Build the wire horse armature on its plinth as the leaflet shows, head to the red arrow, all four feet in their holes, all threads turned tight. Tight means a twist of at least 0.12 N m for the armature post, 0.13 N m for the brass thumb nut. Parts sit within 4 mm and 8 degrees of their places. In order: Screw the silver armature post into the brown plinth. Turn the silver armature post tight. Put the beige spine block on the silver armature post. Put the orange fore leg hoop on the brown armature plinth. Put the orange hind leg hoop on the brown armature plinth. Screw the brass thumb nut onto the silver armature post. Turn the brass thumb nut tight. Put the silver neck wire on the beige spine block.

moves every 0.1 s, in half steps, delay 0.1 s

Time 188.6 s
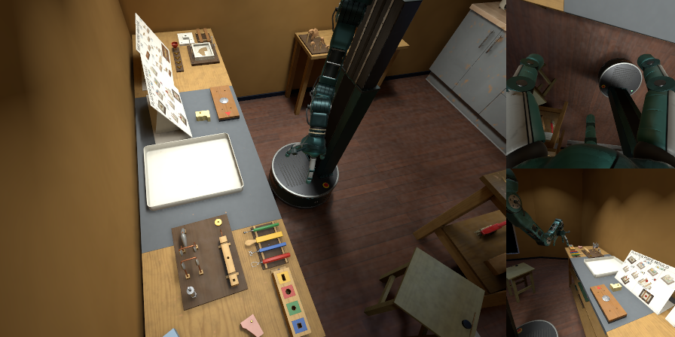C555 R566707404498600498502502600148t500416653i573542653m427542653e587680478

hold
R496500505498498501500t500506500i495497500m505497500
R494498515497494502500t500512500i490494500m510494500
R486496531491488504500t500511500i490494500m510494500
R474496549486480508500t500509500i491495500m509495500
R466496568481474512500t500506500i491495500m509495500
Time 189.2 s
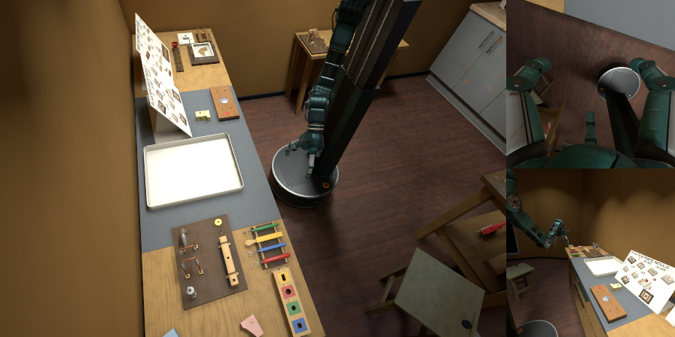C555 R564707409496600493495507600128t500427653i563536653m437536653e587683481

R458494581478468517500t500505500i491495500m509495500
R453494590480466523500t500505500i492495500m508495500
R452494593480466527500t500507500i497498500m503498500
R452494593483468530500t500507500i497498500m503498500
R452494593485470534500t500506500i488493499m512493499
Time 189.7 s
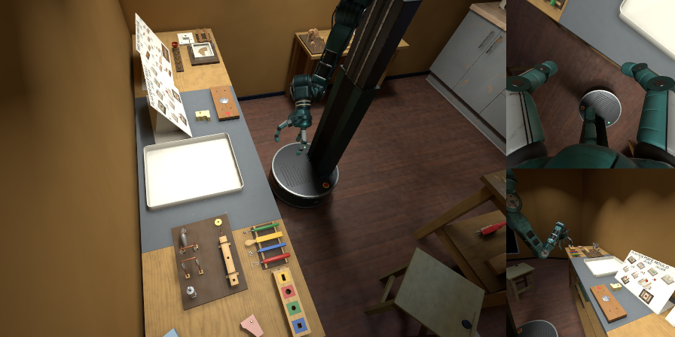C555 R551705431481593470462522590106t500437653i552530653m448530653e586696503

R452496593489472536500t500498500i499499500m501499500
R451496592492476539500t500501500
R451496592495480544500i505503500m495503500
R453496590500482547500
R458496584504486545500
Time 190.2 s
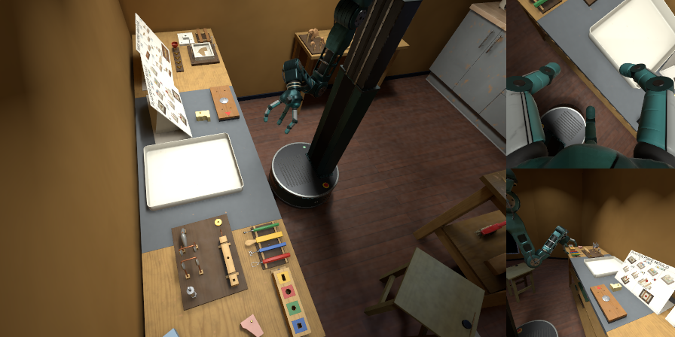C555 R538703457457578454436510576101t500440653i550529653m450529653e592702523

R462496573506490538500
R470498553506494528500
R479500536506496521500
R489502518504498512500
R495500506
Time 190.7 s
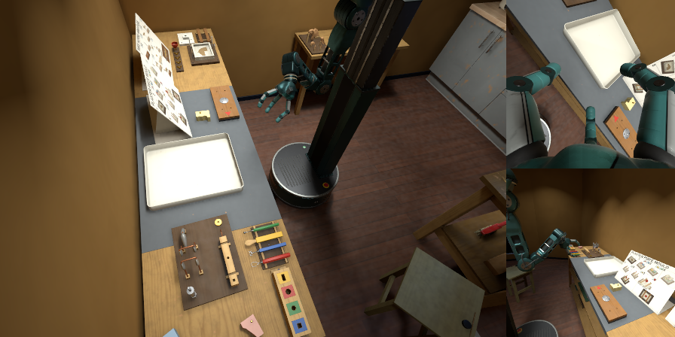C555 R530702472440564452430487570101t500441653i551529653m449529653e599704531

hold
R500500500
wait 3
R494502515500506500500t500504500i497498500m503498500
R487504532499512498500t500510500i492496500m508496500
R480506557499520496500t500512500i490494500m510494500
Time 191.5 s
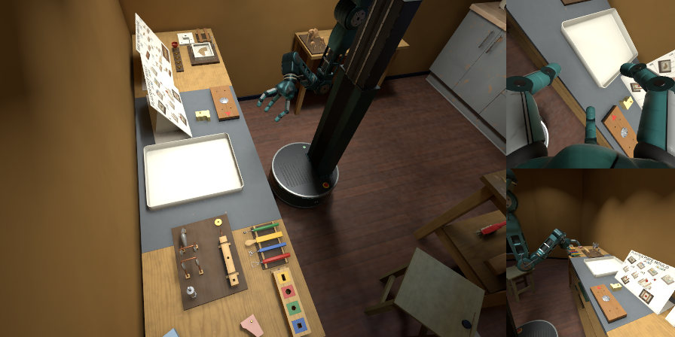C555 R529702474439564454432487572100t500442653i550529653m450529653e600704531

R474508579498528494500t500510500i490494500m510494500
R474510592498532494500t500510500i490494500m510494500
R479510598498536494500t500512500i490494500m510494500
R486510601498538494500t500512500i490494500m510494500
R492512603498538494500t500513500i489494500m511494500
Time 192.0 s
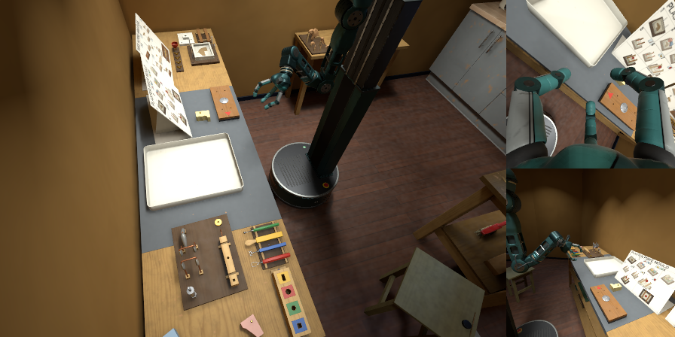C555 R522704496432567469452492587067t500459653i536521653m464521653e605705534

R496510605498538494500t500505499i495497499m505497499
R501510604496540495500t500516495i481489493m519489493
R505510604496540495500t500502500i497498500m503498500
R510510603496540495500t500508498i491495497m509495497
R515510604498542497500t500495502i506503503m494503503
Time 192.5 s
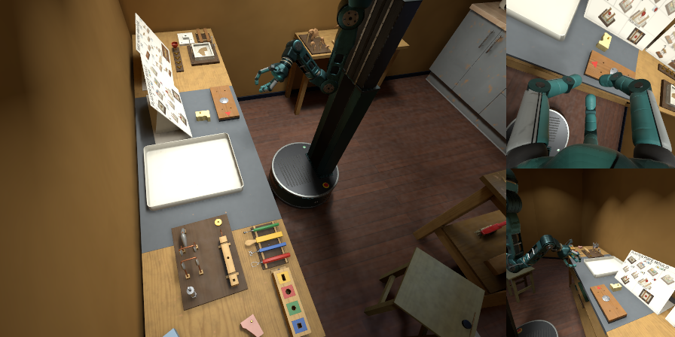C555 R522707525429570491485497599028t500477650i519511649m481511649e612704533

R520510603498544497500
R524510602496544495500
R530510600496542495500
R534508599496544495500
R536508598495544496500
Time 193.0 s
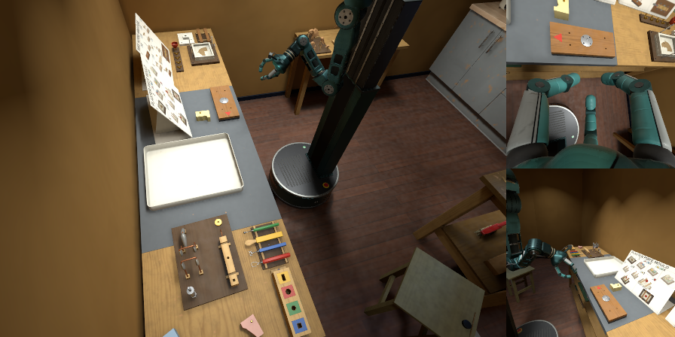C555 R528710554433573515524502597039t500472652i524514652m476514652e615704529

R542508596496544498500
R547508592496544498500
R548508587496542498500
R547506580496540498500
R537504560496530498500
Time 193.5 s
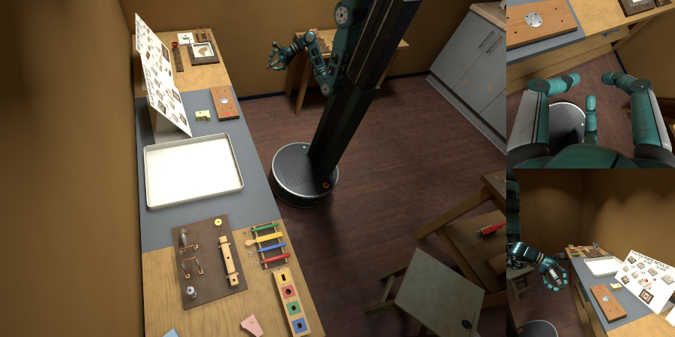C555 R540712580445575536560506580040t500472652i524514652m476514652e613704526

R525504536499520498500
R512502516
R504500505
hold
hold
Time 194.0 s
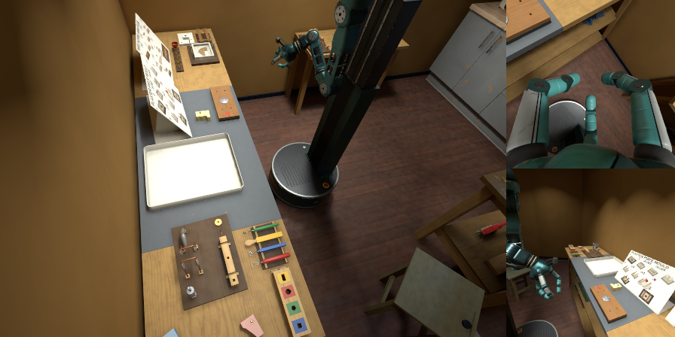C555 R546713589452577543572507569040t500472652i524514652m476514652e612704526

B500500501
B499500507
B498500519
B497500534
R500500497 B495500547
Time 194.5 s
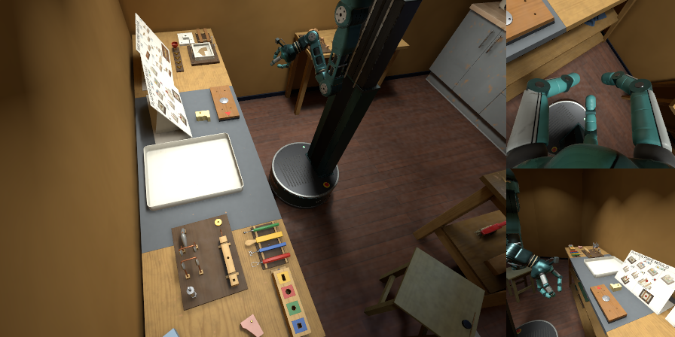C555 R545713587450577541570507572040t500472652i524514652m476514652e612704526

B494500557
B493500565
B493500570
B493499573
R499500498 B492499573
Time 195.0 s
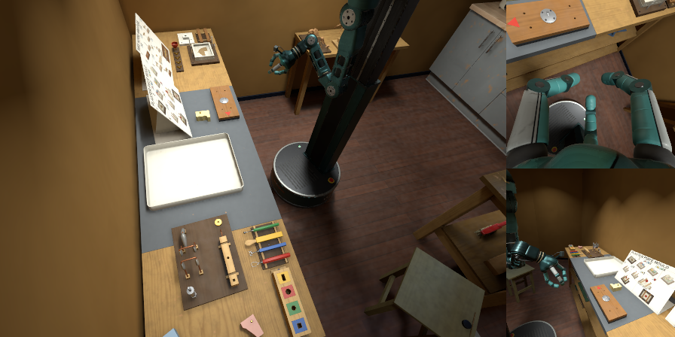C555 R540713567442577528551507586040t500472652i524514652m476514652e619704524

B492499570
B493500564
B495500556
R498500501 B496500546
R498500501 B496500535
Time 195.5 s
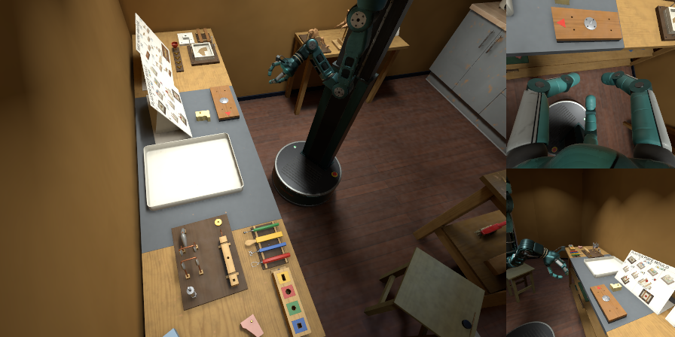C555 R539713546437576513528507596040t500472652i524514652m476514652e627704524

B497500521
B500500509
R500500503 B504500504
B510500508
B516500514
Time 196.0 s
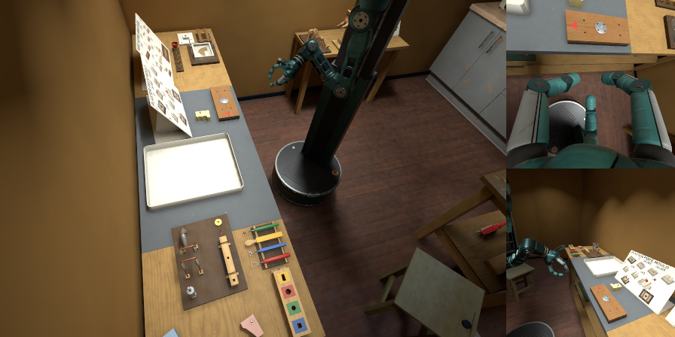C555 R539713541436576509522507597040t500472652i524514652m476514652e629704524

B523500521
R498500494 B529501527
B535501533
B540501537
B545502542
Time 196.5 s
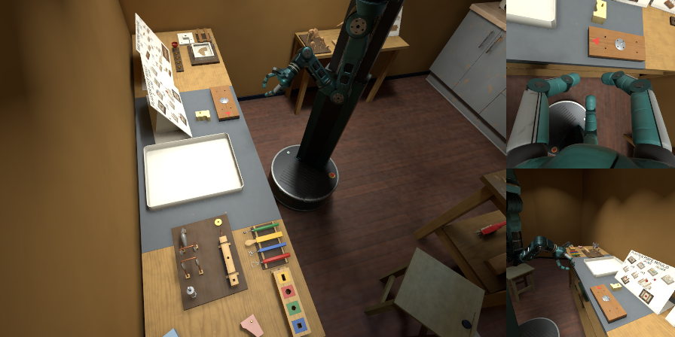C555 R531713519436577503513507599040t500472652i524514652m476514652e622704513

B551502548
B556502551
B559503555
B562503559
B565504560
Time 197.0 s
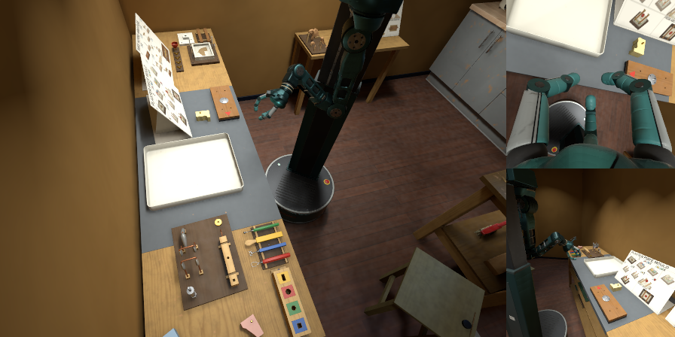C555 R521713474436577490493507600040t500472652i524514652m476514652e613704488

B568504563
B569504564
B570504565
B572505567
B572505566
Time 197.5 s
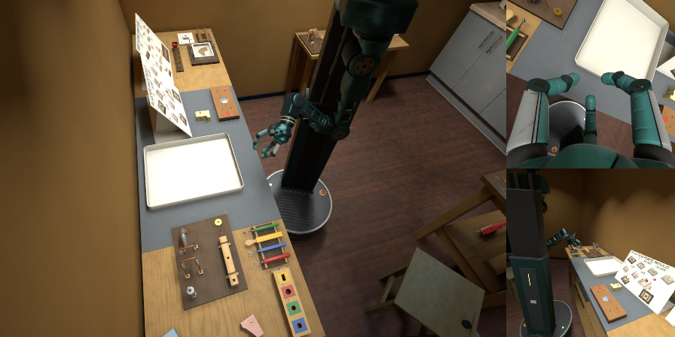C555 R522713416441577475469507595040t500472652i524514652m476514652e607704452

B571505564
B569504563
B568504562
B566504561
B563504558
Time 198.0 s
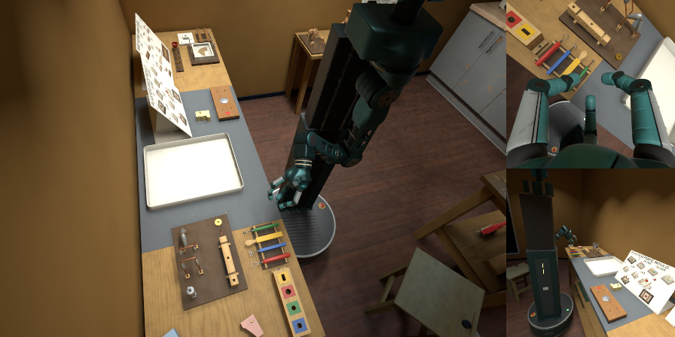C555 R538713359449577461446507584040t500472652i524514652m476514652e611704415

B559504554
B556503551
B552503546
B547503542
B542502538
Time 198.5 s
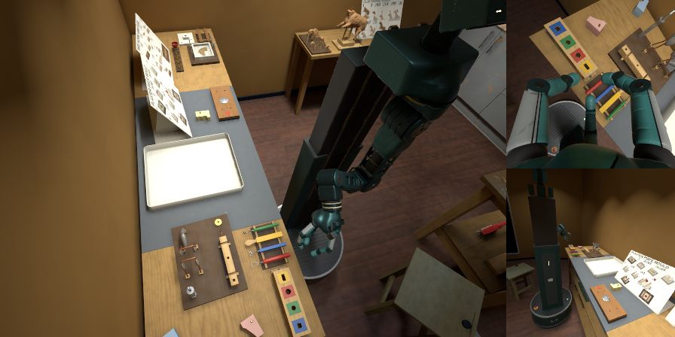C555 R561713317458577451430507571040t500472652i524514652m476514652e621704386

B536502531
B530502527
B524501521
B517501514
R498500504 B511501509
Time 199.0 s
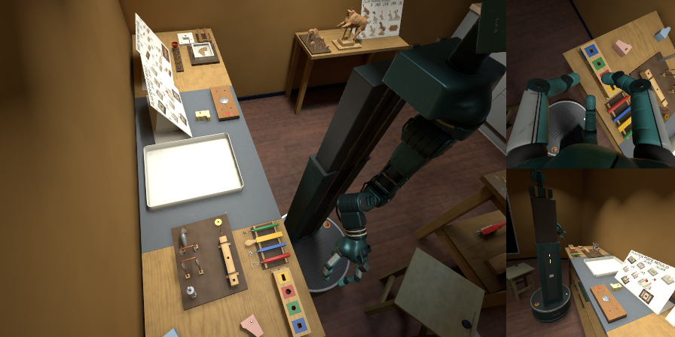C555 R577713296463577447423506563040t500472652i524514652m476514652e630704370

B505501505
hold
hold
B500500499
B501500494
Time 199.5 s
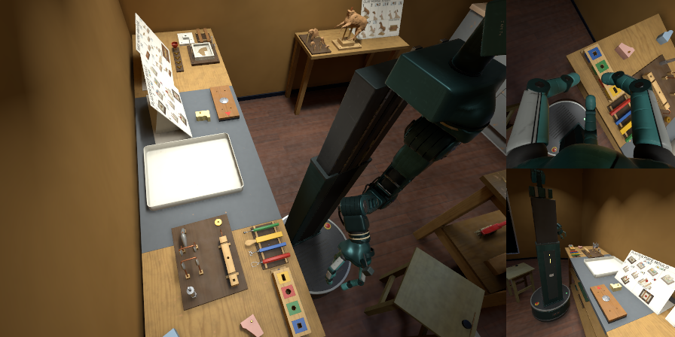C555 R578713295464577447422507562040t500472652i524514652m476514652e632704368

B502500485
B503500476
B504500466
R498500501 B505500458
B507500450
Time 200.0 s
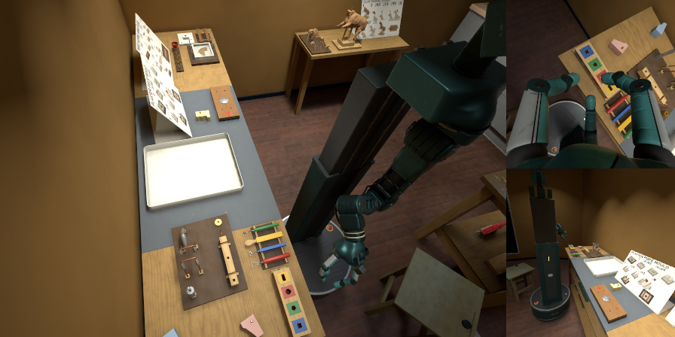C555 R571713297460577450427507569040t500472652i524514652m476514652e631704366

B508500443
R499500498 B508500436
B508499431
B509499426
B510499422
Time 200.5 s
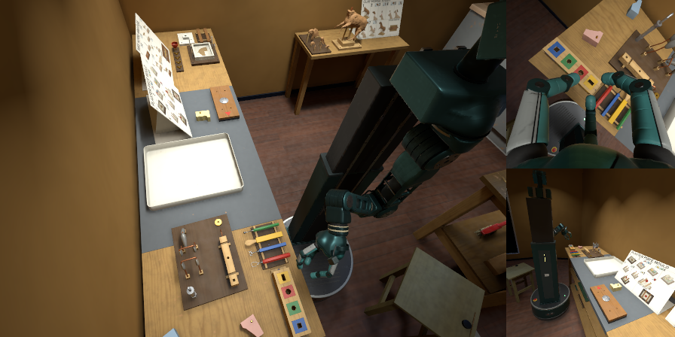C555 R554713305449577461445507583040t500472652i524514652m476514652e629704359

B511499420
B511499418
B510499417
B510499417
B511499419
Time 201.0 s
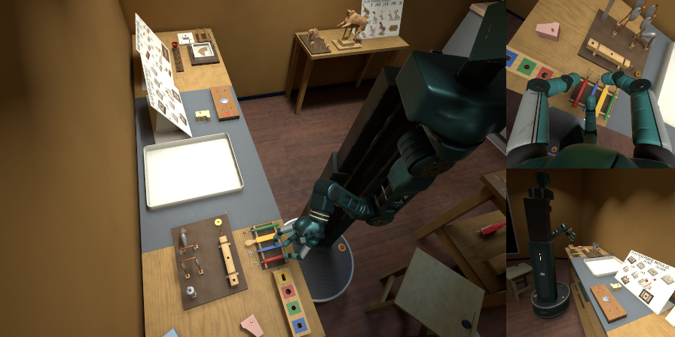C555 R536713322440577478473507596040t500472652i524514652m476514652e623704351

B510499422
B509499425
B509499430
B509500436
B508500442
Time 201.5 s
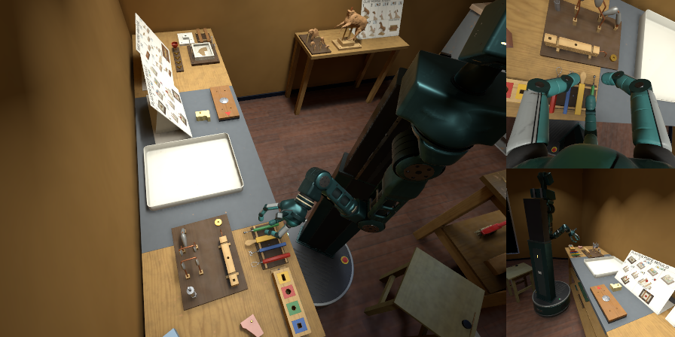C555 R524713342436577495501507600040t500472652i524514652m476514652e616704345

B506500449
B505500457
B505500465
R502500499 B504500474
B502500483
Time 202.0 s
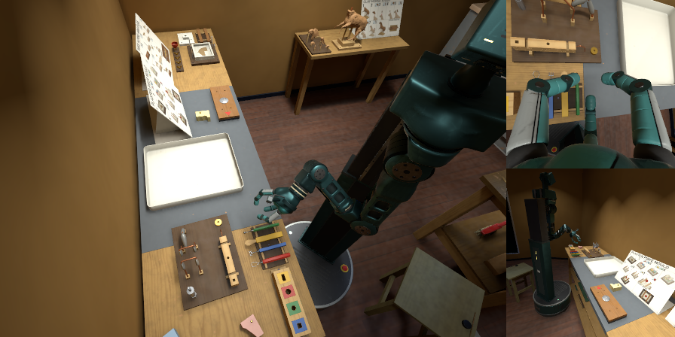C555 R520713355436577506518507598040t500472652i524514652m476514652e610704342

B501500492
hold
hold
hold
R494500495508490504500 B500500500
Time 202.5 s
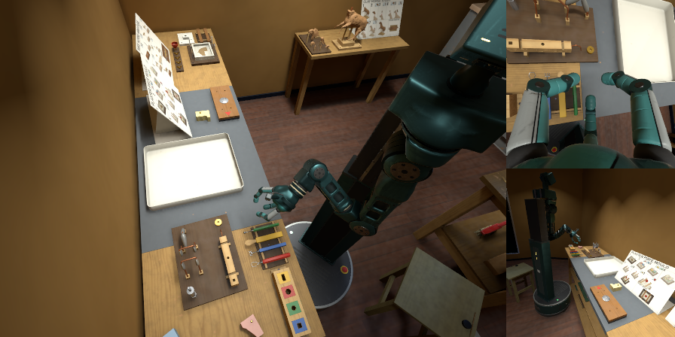C555 R520713357436577508520507598040t500472652i524514652m476514652e609704342

R483500488519476508500
R472500479534458512500
R461502472548444517500
R455502466558436521500
R452502463565434524500
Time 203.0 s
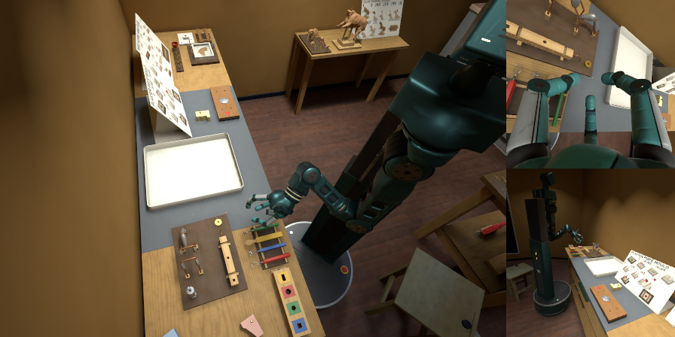C555 R512713351425566505486477596040t500472652i524514652m476514652e606704344

R452500459570434523500
R450500457571438522500
R448498457574440519500
R448498457576442518500
R450500457576444515500
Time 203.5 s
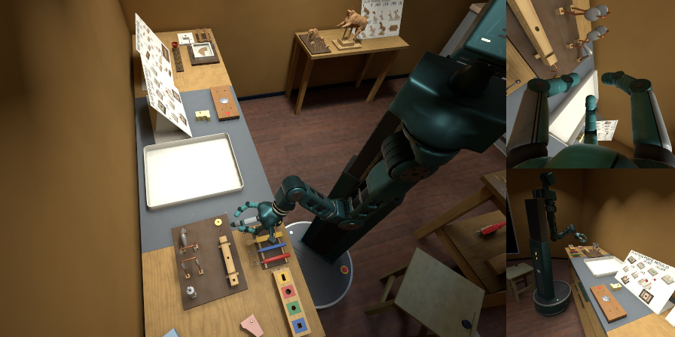C555 R498712340413549495453420538040t500472652i524514652m476514652e597704347

R450500457578446514500
R451498454580448510500
R451498454579448506500
R451496454580446503500
R452496453580444500500
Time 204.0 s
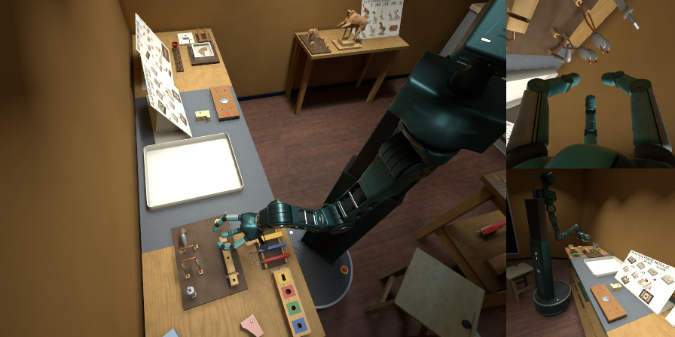C555 R484712327414548485464421450040t500472652i524514652m476514652e584703342

R454496452578442494500
R454496452576442491500
R456496451573438488500
R458498451571434482500
R461496452566432478500
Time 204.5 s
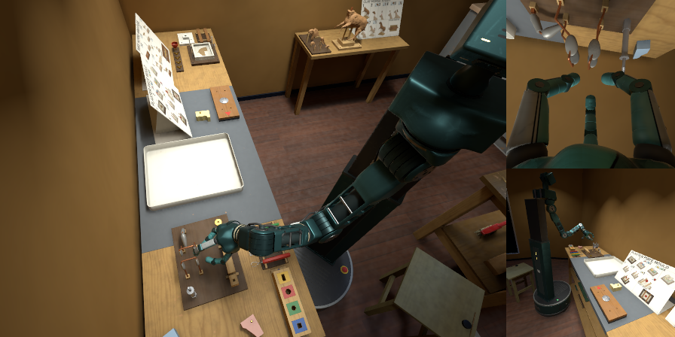C555 R471712313430568481507480402040t500472652i524514652m476514652e570697332

R463496450562430476500
R466496451555426474500
R469496448550422470500
R474496449546420468500
R480496447539420466500
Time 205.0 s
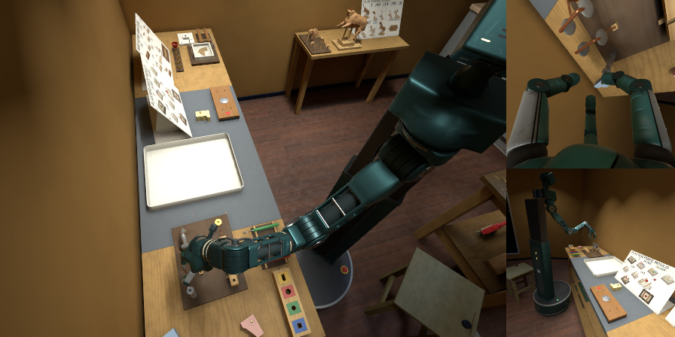C555 R462711299464592487571518432040t500472652i524514652m476514652e553686323

R490496450532422463500
R499496456525428466500
R503498468515444474500
R506498481508464481500
R504498492503484490500
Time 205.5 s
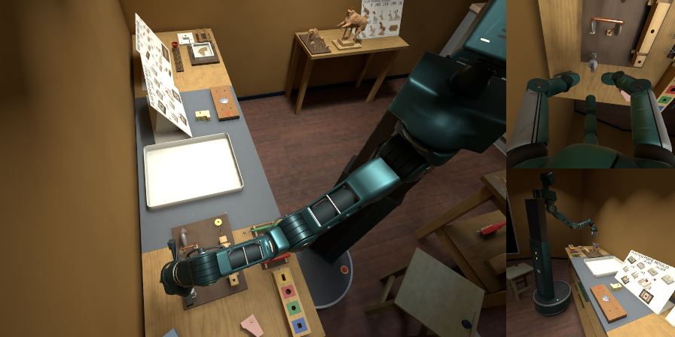C555 R462711288498600499600502492040t500472652i524514652m476514652e539669316

hold
R503500500498500501500
hold
R500500500
hold
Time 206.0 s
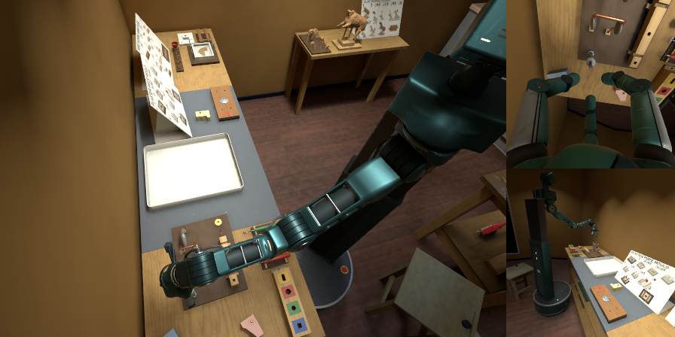C555 R462711288500600500600500496040t500472652i524514652m476514652e538668315

R500510500e500508500
R500526500e500524500
R500534500e499534498
R499528498e499530498
R499514498e499516498
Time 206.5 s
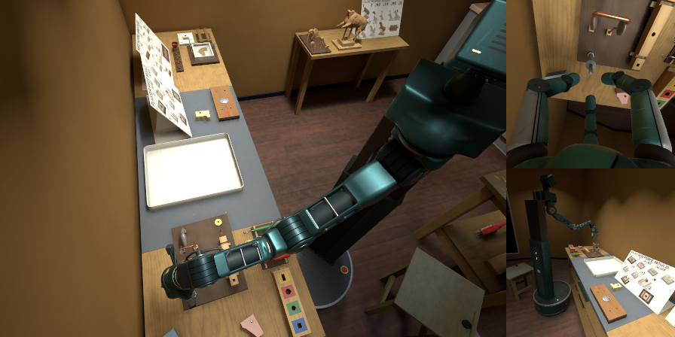C555 R462717288500600500600500496040t500472652i524514652m476514652e538672315

hold
hold
hold
hold
R500510503
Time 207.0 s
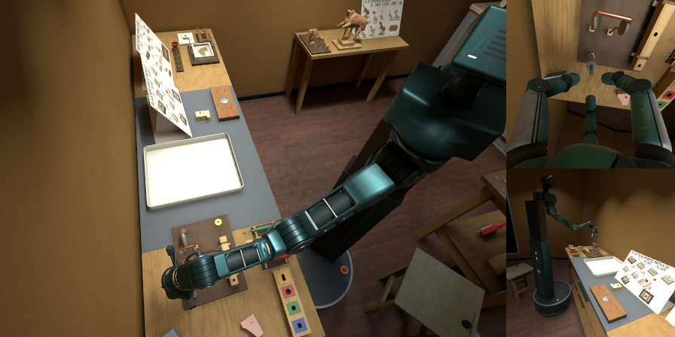C555 R462717288500600500600500496040t500472652i524514652m476514652e538674315

R499524506
R500542507502502499500
R500556507t500502500i498499500m502499500
R501566504t500504500i496498500m504498500
R500566503t500505500
